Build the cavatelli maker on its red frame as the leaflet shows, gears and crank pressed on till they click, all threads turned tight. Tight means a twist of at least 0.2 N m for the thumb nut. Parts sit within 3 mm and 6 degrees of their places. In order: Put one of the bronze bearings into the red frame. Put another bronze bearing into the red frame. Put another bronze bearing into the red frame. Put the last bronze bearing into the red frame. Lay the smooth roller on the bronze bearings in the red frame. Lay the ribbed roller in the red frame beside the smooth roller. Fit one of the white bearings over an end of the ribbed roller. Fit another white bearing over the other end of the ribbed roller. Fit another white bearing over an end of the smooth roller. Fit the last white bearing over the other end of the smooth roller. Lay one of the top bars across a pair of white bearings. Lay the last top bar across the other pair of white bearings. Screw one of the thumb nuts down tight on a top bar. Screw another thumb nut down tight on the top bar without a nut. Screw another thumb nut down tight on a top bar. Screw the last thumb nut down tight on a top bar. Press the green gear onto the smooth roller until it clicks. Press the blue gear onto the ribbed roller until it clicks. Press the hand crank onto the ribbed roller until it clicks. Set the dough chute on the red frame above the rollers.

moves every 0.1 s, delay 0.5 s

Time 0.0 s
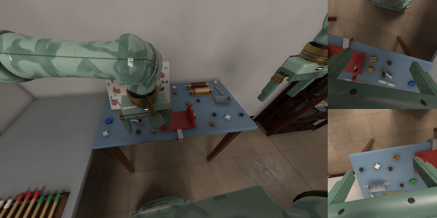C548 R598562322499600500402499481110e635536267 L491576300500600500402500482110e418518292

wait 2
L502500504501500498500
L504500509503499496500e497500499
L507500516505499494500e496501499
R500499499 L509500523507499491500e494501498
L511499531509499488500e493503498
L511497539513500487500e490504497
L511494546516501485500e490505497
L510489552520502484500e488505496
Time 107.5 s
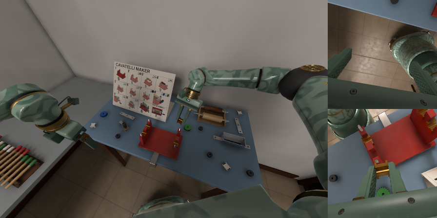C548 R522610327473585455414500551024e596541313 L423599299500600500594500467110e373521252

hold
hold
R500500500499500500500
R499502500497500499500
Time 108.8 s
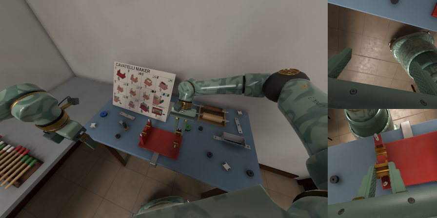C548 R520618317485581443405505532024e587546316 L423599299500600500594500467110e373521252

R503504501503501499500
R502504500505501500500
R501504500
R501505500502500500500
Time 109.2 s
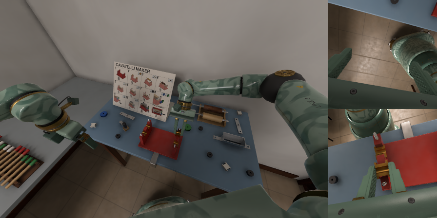C548 R520619318485580442405505531024e587546316 L423599299500600501594500467110e373521252

R501506500
R501506500501500500500e499499501
R501506499501500500500
R501505499501500500500
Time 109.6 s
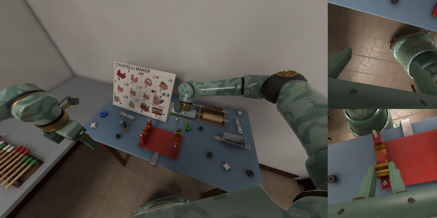C548 R520620318484582445405503532024e588546315 L423599299500600500594500467110e373521252

R501505499501500500500
R500506499501500500500
R500506499
R500505499501500500500
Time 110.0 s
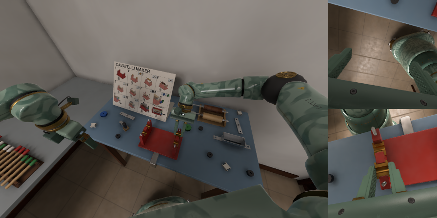C548 R520622318484583447405502532024e588547315 L423599299500600501594500467110e373520252

hold
hold
hold
R500500500
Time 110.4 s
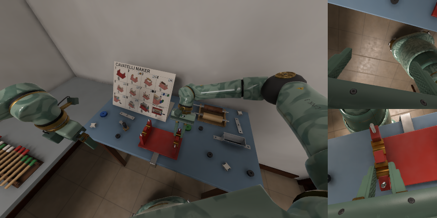C548 R520625318484584448405501532024e588548315 L423599299500600501594500467110e373520252

hold
hold
hold
hold
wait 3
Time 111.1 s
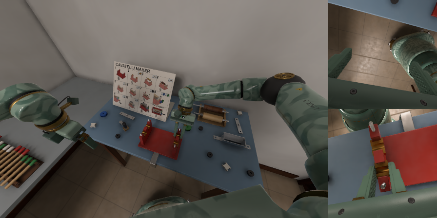C548 R520626317484584449405501532024e588548315 L423599299500600500594500467110e373520252

R500500500500500500510
R500500500500500500508
hold
R500499499
R500498500
R502488504
R502476506500502500500
R500465496503510499500
R498460485506518497507
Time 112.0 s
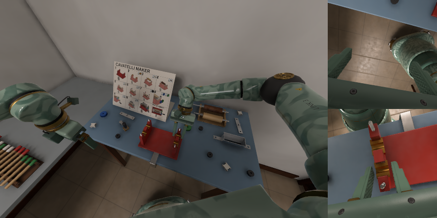C548 R520626317484584449405501532034e588548315 L423599299500600500594500467110e373520252

R510466496508525496500
R525478518508529495508
R536491535508532493500
R539501541507533492507
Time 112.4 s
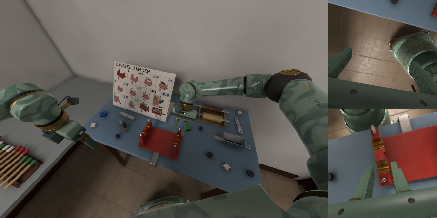C548 R521619319482585450406501535032e589545315 L423599299500600500594500467110e373520252

R540508542506533491500
R542511542506533489504
R544513542505534488500
R545516542504535488500
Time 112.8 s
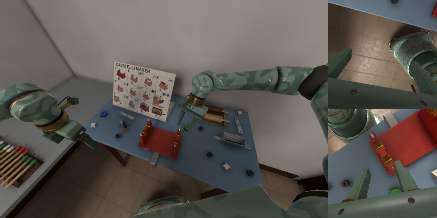C548 R527607322473591469426501567047e603538309 L423599299500600501594500467110e373520252

R547519538502535487500
R548521535500534487500e493502506
R544522528499529489500
R538523522499522491500
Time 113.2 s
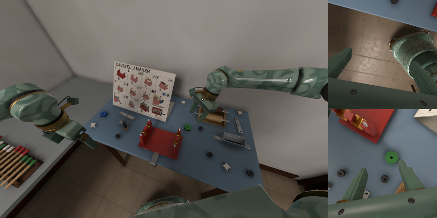C548 R544611339477597491466501594058e612536302 L423599299500600501594500467110e373520252

R526523512499513494500
R514521506
R505514502500501499500
hold
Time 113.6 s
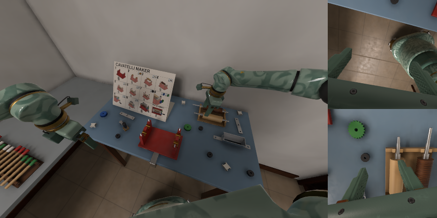C548 R564619355493600500516501599058e612538302 L423599299500600501594500467110e373520252

hold
hold
R501514498
R502527498
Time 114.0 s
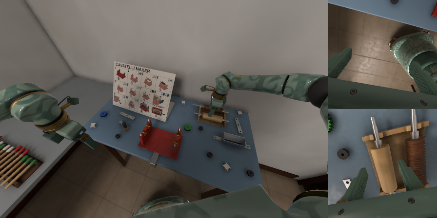C548 R573628360500600499532501595058e609541304 L423599299500600500594500467110e373520252

R502527498
R500517499501500500500
R500509499
R500504500500500500460
R500502500500500500460
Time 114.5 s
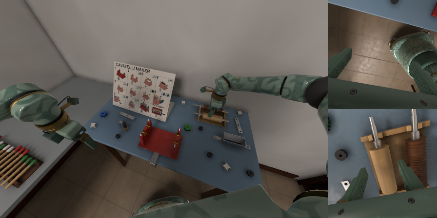C548 R573630360500600500532500595058e609543304 L423599299500600501594500467110e373520252

R500500500500500500460
R500500499500500500490
R501500500500500500490
R501500500500500500490
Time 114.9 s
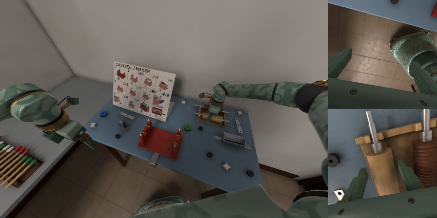C548 R574639359500600500532500595058e607547305 L423599299500600500594500467110e373520252

R500498499
R499484498500499500500
R496469497500495500500
R485461491499482500500
R474461483498468500500
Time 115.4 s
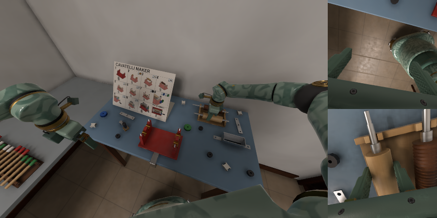C548 R574639359500600500532500595041e607548305 L423599299500600500594500467110e373520252

R470467480497460499500
R470473480496456499500
R470477480496455498500
R469478480496454498500e483480511
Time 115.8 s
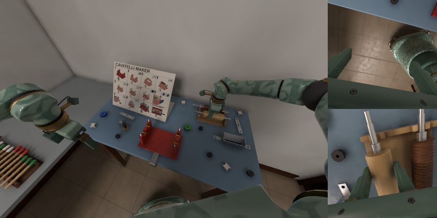C548 R572631358500600500526500597041e609544304 L423599299500600500594500467110e372520252

R470479480497455497500
R469479480497455497500
R470481480498456497500
R470482481499457497500
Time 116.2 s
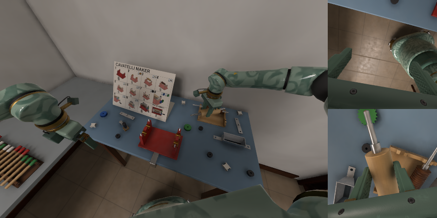C548 R561618350502600496468505595041e608536305 L423599299500600500594500467110e373520252

R469484480499457496500
R468485480500457496500
R468487481500456496500
R468489481501457496500
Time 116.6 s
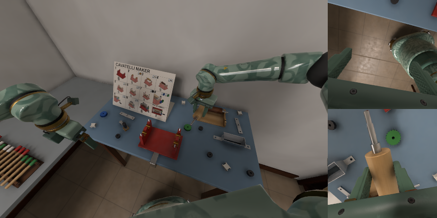C548 R548610342509599494417511555041e601528309 L423599299500600500594500467110e373520252

R467493481502458496500
R467497481502458497500
R467503481502458498500
R469510483503459498500
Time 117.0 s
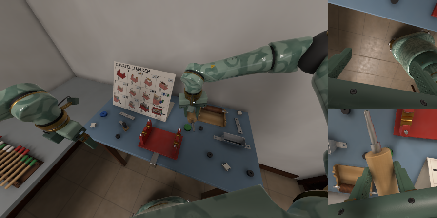C548 R535604334516599502402516494041e591521313 L423599299500600500594500467110e373520252

R474521486503463498500
R480528489502470499500
R489529494501481500500
R496525497501492500500
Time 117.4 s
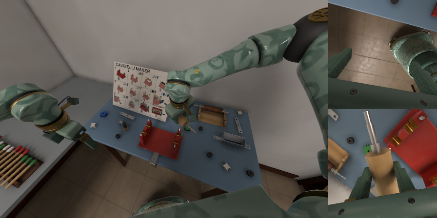C548 R521602327517598514425522437041e578515316 L423599299500600500594500467110e373520252

R500515499501498500500
hold
hold
hold
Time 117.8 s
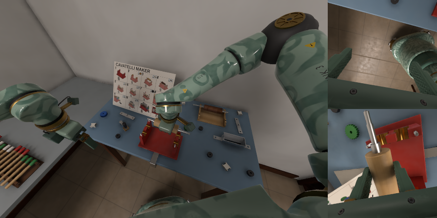C548 R510611322510597524465526410041e566517318 L423599299500600500594500467110e373520252

R499499500
R498501502
R497502502
R497503502
R496502502
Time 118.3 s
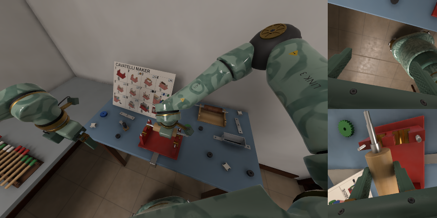C548 R510617321509596525469526409041e563521319 L423599299500600500594500467110e373520252

R496502503
R497502502500501500500
R497503502
R497503502
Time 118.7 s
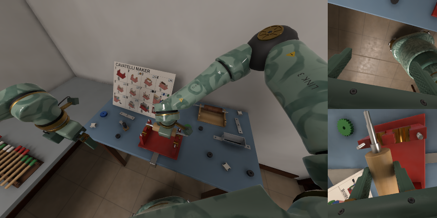C548 R509618322509597525469526409041e563522319 L423599299500600500594500467110e373520252

R496502502
R497502502501500499500
R498503501
R500504500
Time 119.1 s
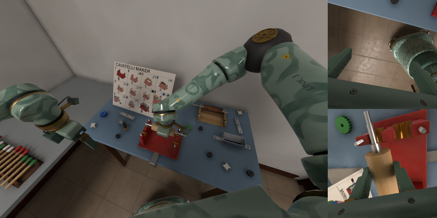C548 R508620323509597524468526409041e561523320 L423599299500600500594500467110e373520252

R500505499
R500505499
R500505500
R500504500
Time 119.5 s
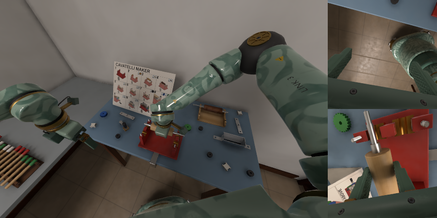C548 R506621324510596525468527409041e559525320 L423599299500600500594500467110e373520252

R500505499
R501504499
R501503500
hold
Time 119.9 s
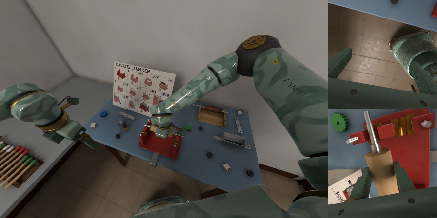C548 R506624324511596525468527409041e558526320 L423599299500600500594500467110e373520252

hold
R500499500500500500500
hold
hold
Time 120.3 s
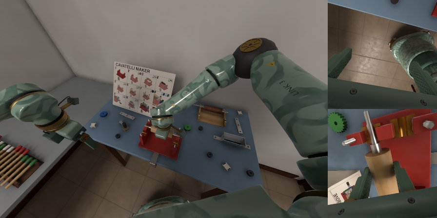C548 R506626324511596525468527409041e557528320 L423599299500600500594500467110e373520252

hold
R501499499500500500510 L498499499500499500500
R500500499500500500508 L486499495500494500500e492510486
R500497499 L471500490500488500500e486514470
R501485497500503501500 L461500487500484500500e485516463
R505472497499508501500 L458500486500481500500e487518460
R514470503499521501500 L465499488500484500500e491514466
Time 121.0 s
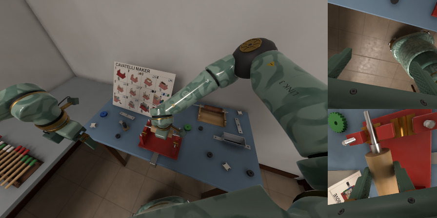C548 R506626324511596525468527409046e557528320 L423599299500600500594500467110e373520252

R523477508498533501500 L474500490500489500500
R525486511498540501500 L486499496499495501500
R523492511498542501500 L495499499499498501500
R522496510498543501500
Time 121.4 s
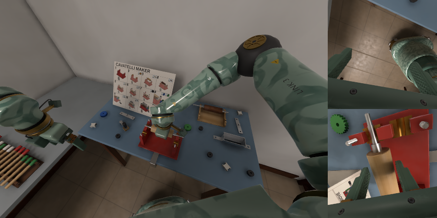C548 R507622324511596525465527410049e558527320 L411599296500600500599500484110e368525242

R520496510499543501500
R520497510499543502500
R520498510500543502503
R520498510500543502500
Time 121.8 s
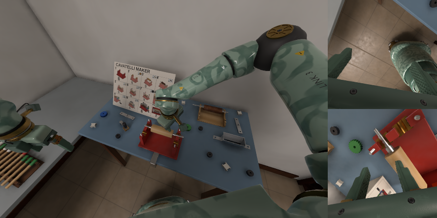C548 R515613327519597515427524436049e567522319 L401599293500600500600500498110e365530231

R519498510500543502500
R519499510500544502500
R519499511500544501500
R518499511501543501500
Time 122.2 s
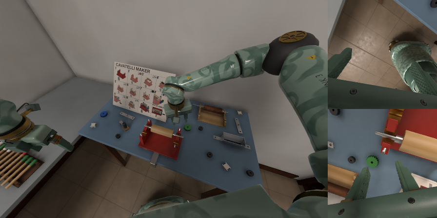C548 R524612332521598500403521493050e575525319 L401599293500600500600500499110e365530231

R518499511501544501503
R518499512501544501500
R519500513502544501500
R519500513502544501500
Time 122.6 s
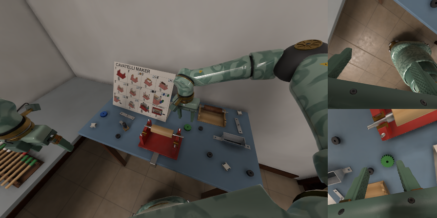C548 R532612336515598489418519554052e585529317 L401599293500600500600500499110e365530231

R519500513502544501500
R520500513501545500500
R519500513501545499500
R519501514501545499500
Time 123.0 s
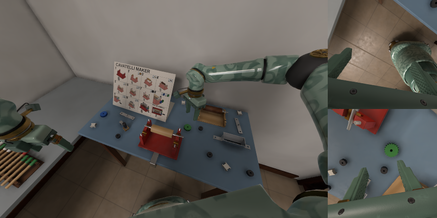C548 R540611341505599484467517593055e594532313 L401599293500600500600500499110e365530231

R520501514502544499503
R521502514501545499500
R520502514501545499500
R520502514501545498500
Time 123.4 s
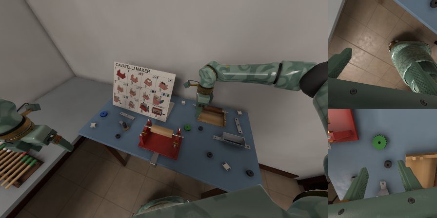C548 R548612346495599487531514594055e603536309 L401599293500600500600500499110e365530231

R521501513500545498500
R521502513500545499500
R521503513500545499500
R522503514499545498500
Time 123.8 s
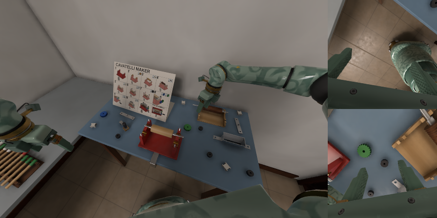C548 R556613353490599494583511555058e609538304 L401599293500600500600500499110e365530231

R522503513498546498500
R521503513499546499500
R521504512499546499500
R521505512498545499500
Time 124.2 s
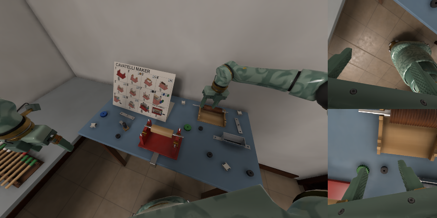C548 R565614358492600501599508492058e612540302 L401599293500600500600500499110e365530231

R521505512498545499500
R521506513498546500500
R521508513498545500500
R521512512498540500500
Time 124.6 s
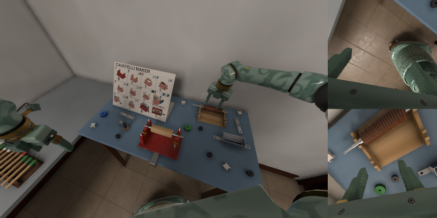C548 R574615364496600504573505431058e613542301 L401599293500600500600500499110e365530231

R521516512498535500500
R516521509499524501500
R510522506500514500500
R505515503
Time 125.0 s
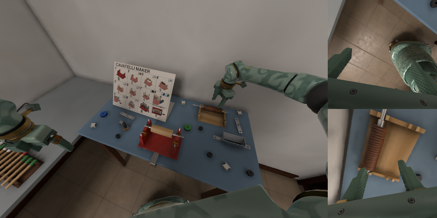C548 R583618370499600502514502401058e611545302 L401599293500600500600500499110e365530231

R501505501
hold
hold
R500514497
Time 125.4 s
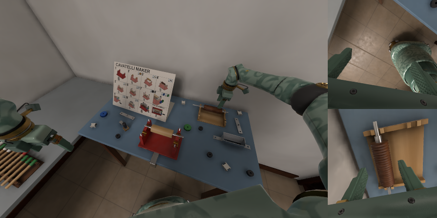C548 R591626374499600500470499405058e606550305 L401599293500600500600500499110e365530231

R500528495500499500500
R499529496
R499519499
R500509499
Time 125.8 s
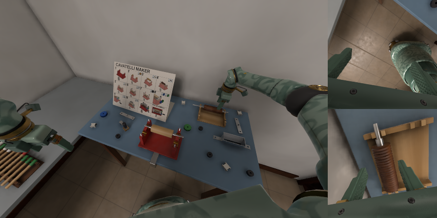C548 R591628374500600500467500406058e604552306 L401599293500600500600500499110e365530231

R500503500500499500460
R501501500500500500460
R500500500500500500460
R500500499500500500490
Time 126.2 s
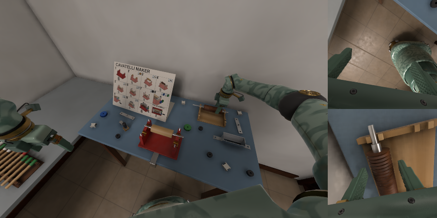C548 R591638373500600500468500405058e602556306 L401599293500600500600500499110e365530231

R500500499500500500490
R500500499500500500490
R500498499
R499484499
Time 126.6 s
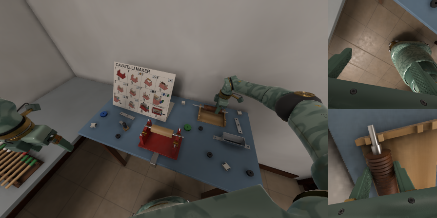C548 R591640373500600500469500405041e601558306 L401599293500600500600500499110e365530231

R496468497500497500500
R483457490498487501500
R469456481495476501500
R460464476492467500500
R457473473490460499500e493479508
